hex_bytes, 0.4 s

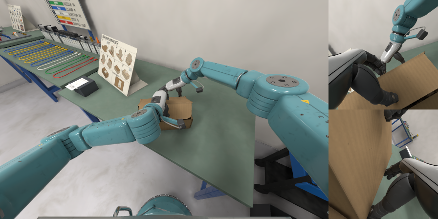R 37 427 476, -9 98 20, -100 -7 -7, 95, tips 15 -8 124, 21 102 125, 4 102 125. L 11 348 324, 27 86 42, 8 42 -90, 61, tips 15 -8 124, 21 -84 125, 4 -84 125. Base. Head 0 49. Camera 1302, 0 75 66, 100 0 0

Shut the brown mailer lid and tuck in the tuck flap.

80080080080080080003F8008008008008008008008008007C775D8BD66080B78B607800800800800800800800800800800800800800800
